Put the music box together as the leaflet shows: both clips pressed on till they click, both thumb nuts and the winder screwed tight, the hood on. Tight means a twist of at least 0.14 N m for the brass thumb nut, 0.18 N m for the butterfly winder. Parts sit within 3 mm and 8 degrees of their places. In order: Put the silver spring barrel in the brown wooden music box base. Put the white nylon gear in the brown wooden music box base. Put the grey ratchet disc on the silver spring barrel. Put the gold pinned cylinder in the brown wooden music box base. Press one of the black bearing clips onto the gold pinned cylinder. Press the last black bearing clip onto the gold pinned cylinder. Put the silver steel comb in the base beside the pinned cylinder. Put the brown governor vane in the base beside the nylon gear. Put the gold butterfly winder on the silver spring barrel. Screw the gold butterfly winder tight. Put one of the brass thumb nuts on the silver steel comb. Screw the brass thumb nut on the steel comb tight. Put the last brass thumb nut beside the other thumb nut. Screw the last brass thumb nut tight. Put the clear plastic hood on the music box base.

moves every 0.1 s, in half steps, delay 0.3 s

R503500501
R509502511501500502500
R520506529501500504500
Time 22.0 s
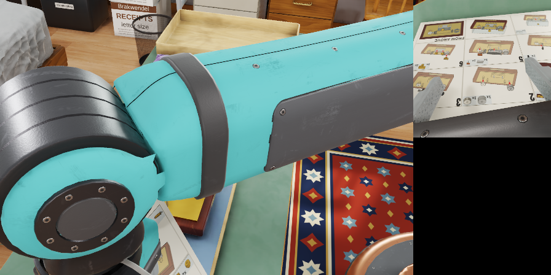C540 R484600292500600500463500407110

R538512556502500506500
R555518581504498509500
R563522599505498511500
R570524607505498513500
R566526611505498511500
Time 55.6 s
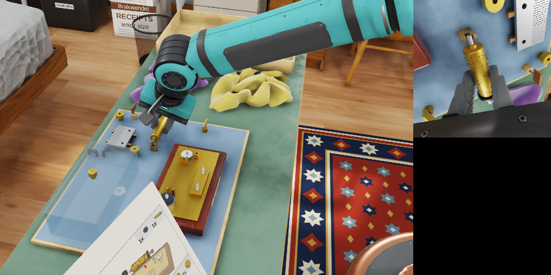C540 R480656442478593531407471523021

R534454390
R537478381
R538498378
R536522385
R531542398
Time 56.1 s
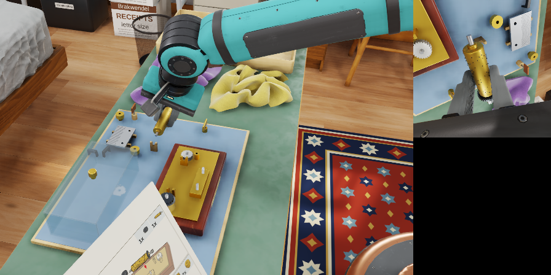C540 R484641426478592532407470523021

R522554430
R513550458
R508534484
hold
hold
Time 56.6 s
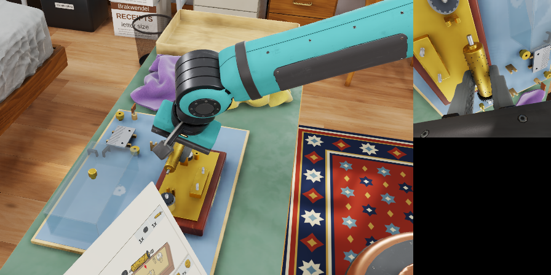C540 R491646402478592532407470523021

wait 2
R500502500
R501506502
R501508502498500501500
R503510501
R502508499
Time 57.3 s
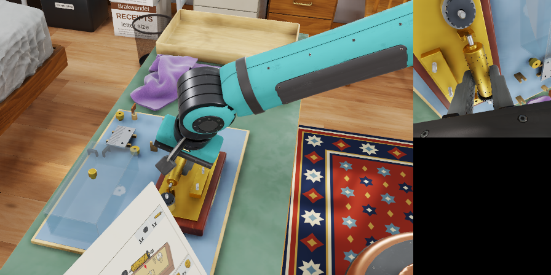C540 R492649401478593531407471523021

R502510499
R502510499
R503510501
R503510501
R503512501
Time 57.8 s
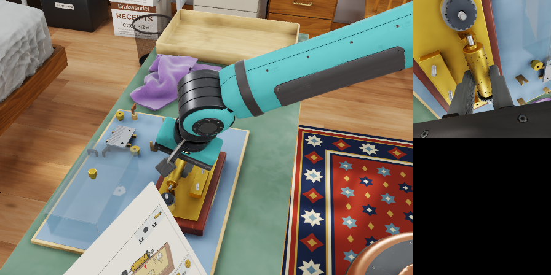C540 R492651401478593531407471523021

hold
R500506500
hold
hold
R502502499500498500510
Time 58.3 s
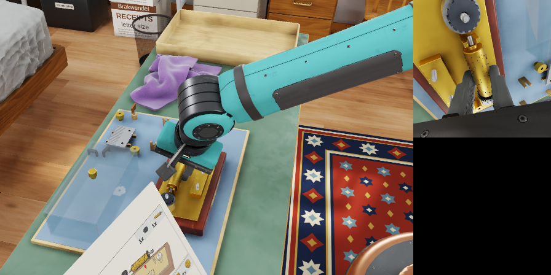C540 R492654401478593531407471523021

R502502499500498500506
hold
hold
R501498502
R503490501
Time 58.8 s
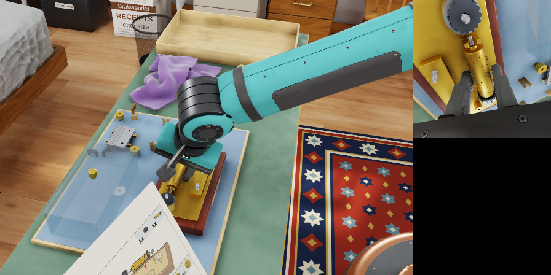C540 R492654401479593531407471523027

R503484501
R502480499
R490472506497502499500
R471460518494502496500
R444454536488504492496
R419466551483504490500
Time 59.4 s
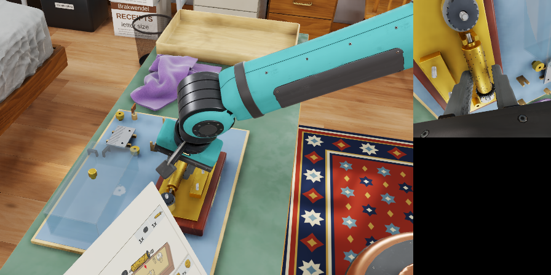C540 R492652401478593531407471523027

R407478558479506487497
R402488560479508485500
R400498563479508485500
R401508563477510486500
R404522560477510488500
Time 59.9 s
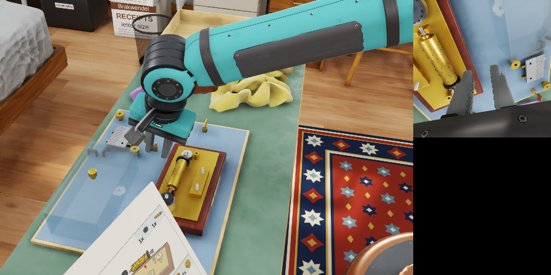C540 R479644408485596522406480528023

R409534556478510490500
R426544547483508492500
R452546531489504494500
R477536516493502499500
hold
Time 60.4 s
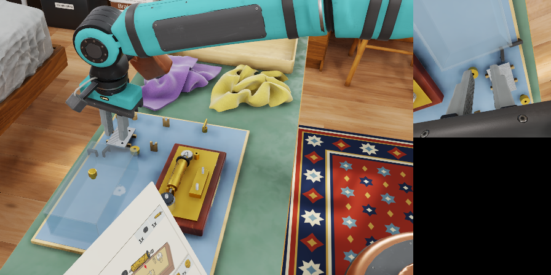C540 R455647423498600504407497537023

hold
hold
R502512499502506499500
R504524498502510499500
R503534497500512500500
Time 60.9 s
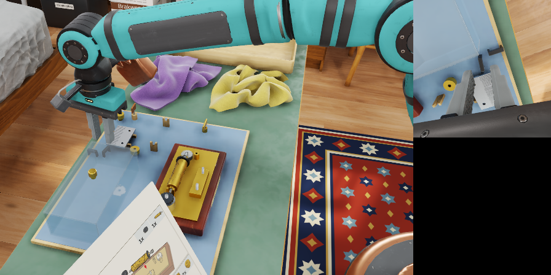C540 R450653426500600500408500539023

R502534499500508500500
R502528499
R502522499500502500500
hold
hold
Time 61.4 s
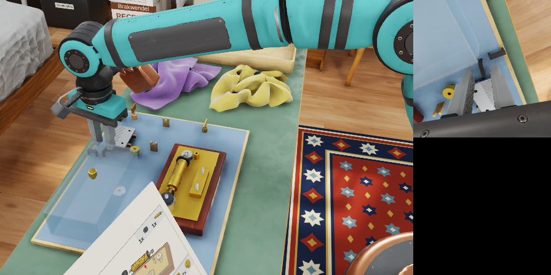C540 R451657426500600500410500544023

hold
R503500501500500500477
hold
hold
hold
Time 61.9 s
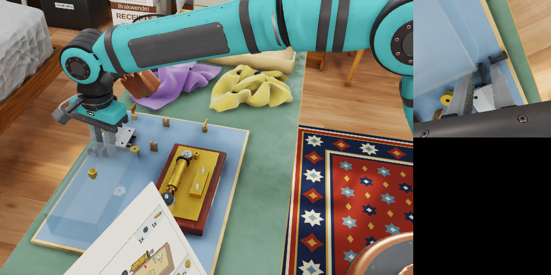C540 R451660425500600500411500545023

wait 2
R502488499
R504470498500496500500
R517446494501484502500
R534430488500470500500
R547434483500460500500
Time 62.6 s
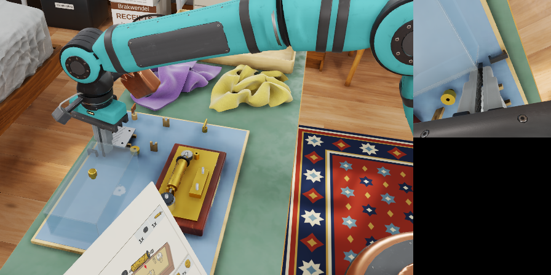C540 R451659425500600500411500545005

R550446480500456500500
R550464479500454500500
R550470479500454500500
R549478477500454500500
R548480475500454500500
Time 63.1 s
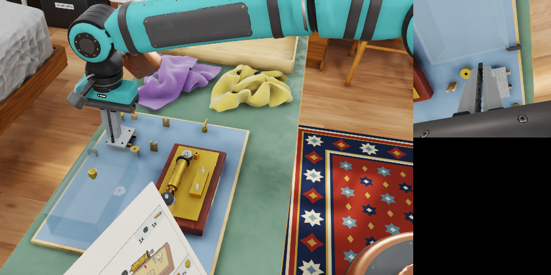C540 R458646422500600500402500521005

R545484475500454500500
R545486474500454500500
R542490471500454500500
R540490469500452500500
R538492467500452500500
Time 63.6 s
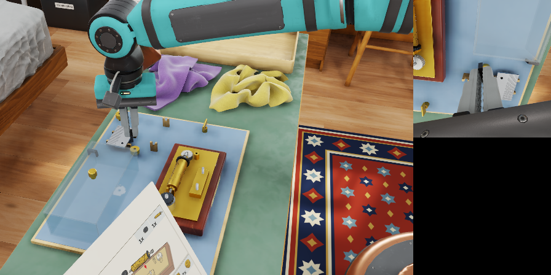C540 R469641417500600500401500485005

R538492464498454499500
R536496463498454499500
R534498461500454500500
R533500459500454500500
R531500458500454500500
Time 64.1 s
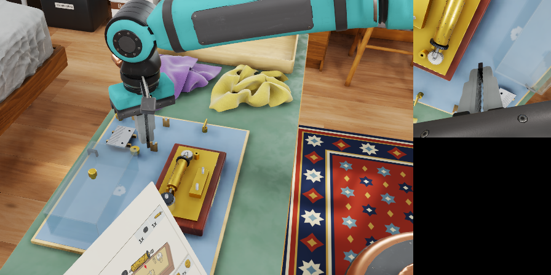C540 R478639409500600500415500447005

R529502456499454502500
R526504456499454501500
R525508453499454501500
R524510452500454500500
R524514453500454500500
